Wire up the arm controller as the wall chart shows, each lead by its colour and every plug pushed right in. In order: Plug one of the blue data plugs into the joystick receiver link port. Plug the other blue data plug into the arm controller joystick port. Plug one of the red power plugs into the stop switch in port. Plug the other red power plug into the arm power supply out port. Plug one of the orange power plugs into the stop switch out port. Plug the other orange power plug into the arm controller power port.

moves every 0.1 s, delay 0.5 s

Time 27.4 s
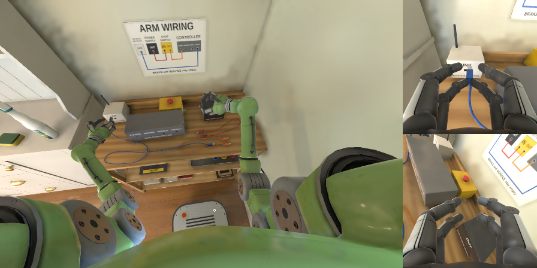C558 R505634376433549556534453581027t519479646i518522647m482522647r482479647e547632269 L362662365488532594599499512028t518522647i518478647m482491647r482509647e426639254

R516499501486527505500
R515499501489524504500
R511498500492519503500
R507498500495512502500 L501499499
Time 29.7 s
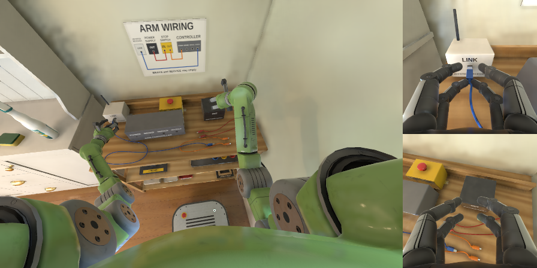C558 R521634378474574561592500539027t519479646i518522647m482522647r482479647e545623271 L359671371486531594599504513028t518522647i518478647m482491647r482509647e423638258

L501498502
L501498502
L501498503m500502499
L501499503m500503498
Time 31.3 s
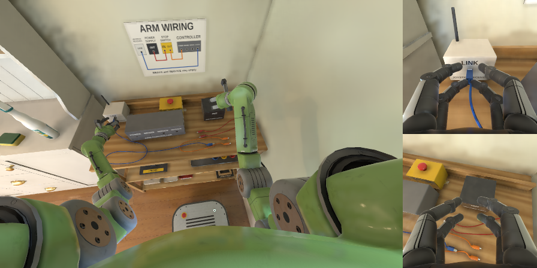C558 R521634378474574562592500539027t519479646i518522647m482522647r482479647e545623272 L359672375486532594599504513028t518523647i518478647m482490647r482509646e420637262

L500494508m500503500
L500495509
L499495510
L499496511
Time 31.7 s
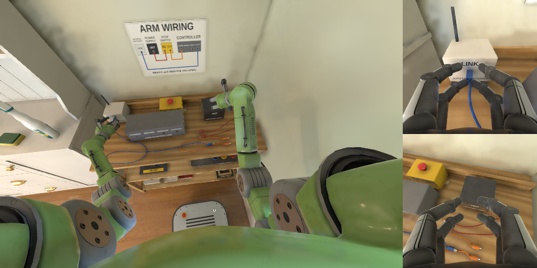C558 R521634378474574562592500539027t519479646i518522647m482522647r482479647e545623272 L359672377486532594599504513028t518522647i518478647m482489647r482508646e420636264

L499495511
L499495510
L500495506m500501500
L500496502
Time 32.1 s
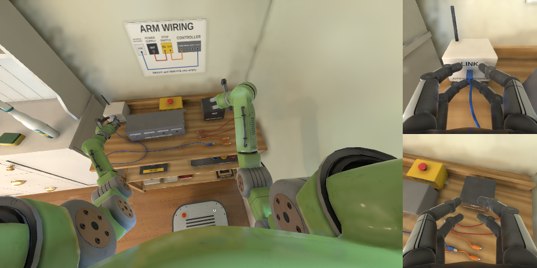C558 R521634379474574562592500539027t519479646i518522647m482522647r482479647e545623272 L359672377486532594599504513028t518523647i518478647m482490647r482509646e420636265

L501497499r500497499
L501497497m500502500
L501497497m500503500
hold
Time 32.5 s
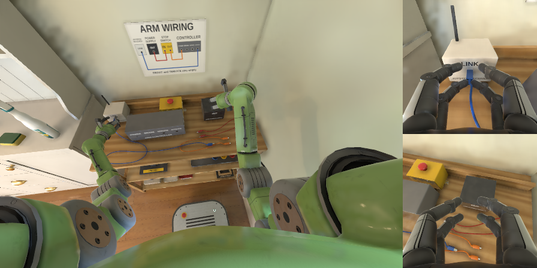C558 R521634379474574562592500539027t519479646i518522647m482522647r482479647e545623273 L359672378486533593599504513028t518523647i518478647m482490646r482509646e419636265

L501498498
hold
hold
Lm500502500
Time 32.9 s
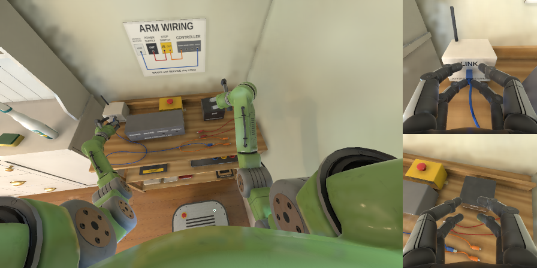C558 R521634378474574561592500539027t519479646i518522647m482522647r482479647e545623271 L359672375486532594599504513028t518523647i518478647m482489647r482509646e420636262

hold
L500498497
hold
hold
Lr500496499
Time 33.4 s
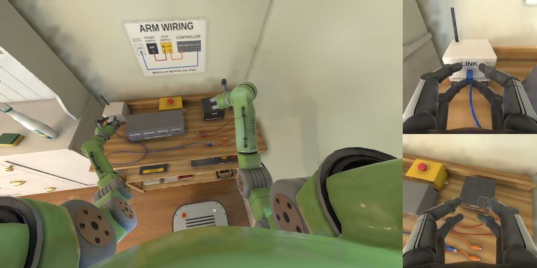C558 R521634378474574561592500539027t519479646i518522647m482522647r482479647e545623271 L359672375486531594599504513028t518523647i518478647m482490648r482509646e421637262

Lm500501500
R501502495499497496500t500501499i500497499m500498499r500503499 Lm500485498r500514500
R501508488497492491500t500507498i500488497m500489497r500511497 L501499499m500483498r500517500
R501514480495487485500t500501500i500497499m500497499r500503499 L501494497m500487498r500517499
R501518474493483481500t500507498i500489496m500490497r500510497 L502485492m500496500r500505500
R501520472492480480500t500498502i500504502m500504502r500496502 L503474488r500499500
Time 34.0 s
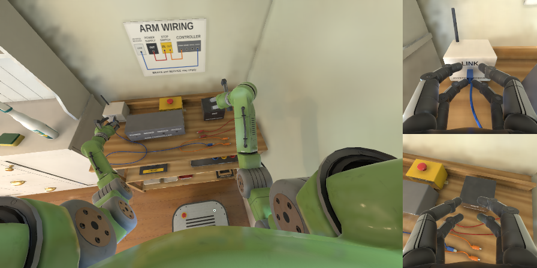C558 R521634378474574561592500539027t519479646i518522647m482522647r482479647e545623271 L359672375486531594599504513028t518523647i518478647m482490648r482510647e420637261

R501521471491479480500t500498501 L505467485
R502521471490478481500i500507502 L513465495m500501500r500497500
R501521471489477482500t500499500e497501497 L527468515500502500500
R501522472489477483500e497503499 L541474526500503500500r500499500e511499508
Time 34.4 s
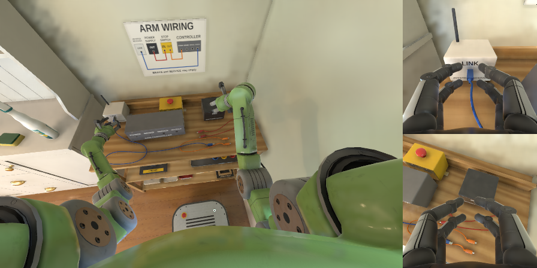C558 R521638373477580556587491549016t518483645i518515645m482515645r482485645e544623270 L359671374486531594599504513028t518523647i518478647m482477646r482524647e421637261

R501523473488476485500r500499500 L552480524500504499500e516502504
R501524473487476486500 L558484513500505499500e521505495
R501523474486476487500 L560482500500505500500e523506487
R501527477485476489500 L561484490500505500500
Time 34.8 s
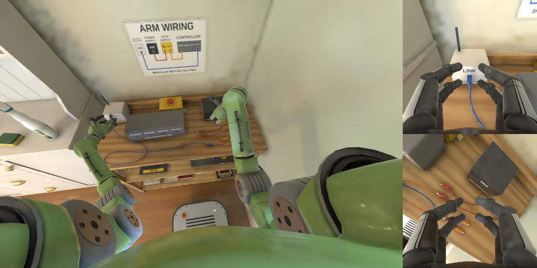C558 R522647361488591540562476574021t519481646i518518647m482518647r482482647e543623267 L361659371486531594599504514028t518523647i518478647m482477646r482523647e425638257

R501530483485476490500 L561484486500505499500
R500529490488480493500 L561485484500505499500
R500523496493489496500 L560485484500506499500
R500514499 L560485484500506499500
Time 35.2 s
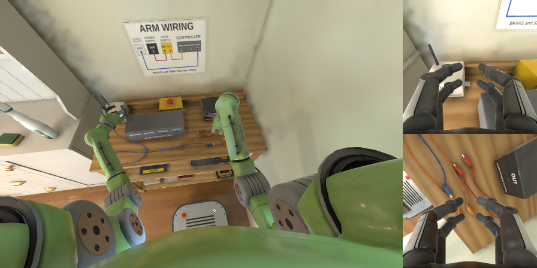C558 R522657349499598522527479594022t519481646i518519646m482519647r482481647e542624265 L382650380491532594600504508028t518523647i518478647m482477646r482522646e432638257

L560485483500506500500
R500500499 L559485482500506499500
L560485481500505499500
L559485479500505499500
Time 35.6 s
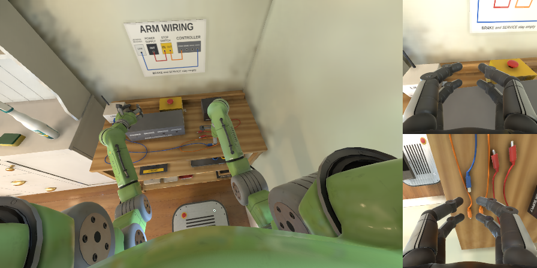C558 R523670341510599503491498600022t519481646i518519646m482519647r482481647e540625268 L408644375497532595600503502028t518523647i518478647m482477646r482522646e442641248

L558486476500506499500
L554487471500506499500
R501499499500499500500 L550489463500506499500
L546490457500506499500
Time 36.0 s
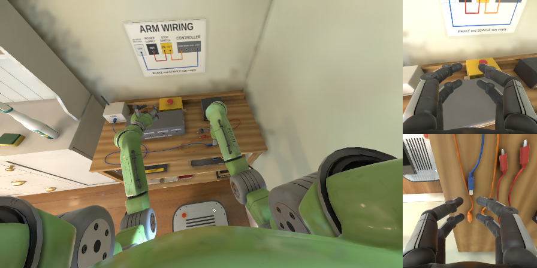C558 R522674341511599501488500599022t519481646i518519646m482519647r482481647e540626268 L433638368504533594600502495028t518523647i518478647m482477646r482522646e448641237

R500499499500500500500 L543491453500506499500
L535493457500505500500e482495472
L526495467500504500500e483497482
L516497480e489498490
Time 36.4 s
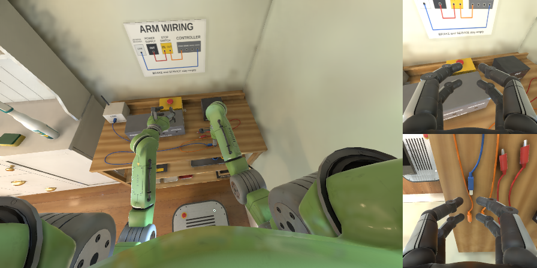C558 R522674341511599501488500599022t519481646i518519646m482519647r482481647e539626268 L455632359510533594599501489028t518523647i518478647m482477646r482522646e449639227

Le495498496
hold
hold
hold
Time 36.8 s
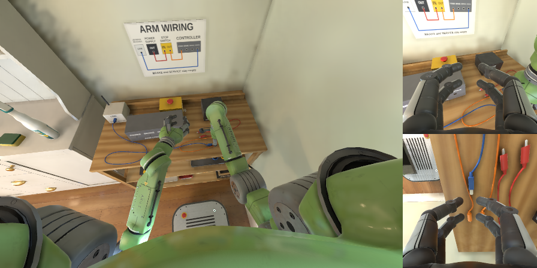C558 R522674341511599501488501599022t519481646i518519646m482519647r482481647e539626269 L476627340518533593598501481028t518523647i518478647m482477646r482522646e443637213

hold
hold
L501501499
hold
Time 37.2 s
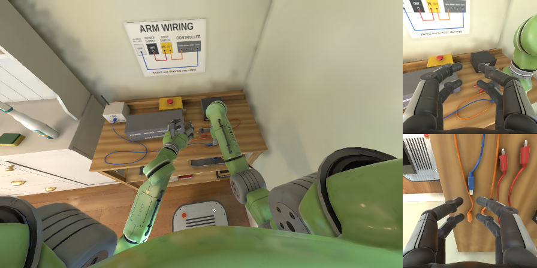C558 R523673341511599501488501599022t519481646i518519646m482519647r482481647e540626269 L480627335519533593598500479028t518523647i518478647m482477646r482522646e440636211

hold
hold
R500507500
R500514501
R500517501
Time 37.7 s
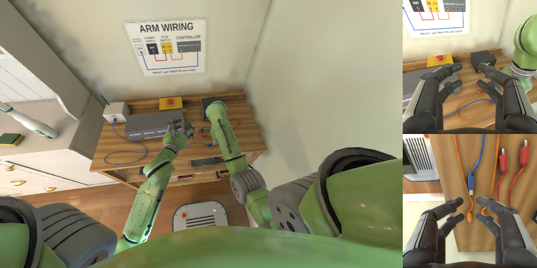C558 R522673341511599501488500599022t519481646i518519646m482519647r482481647e540626269 L480627335519533592598500479028t518523647i518478647m482477646r482522646e440636211

R500517500501500501500
R500515500
R501512499
R500508499
R500505499
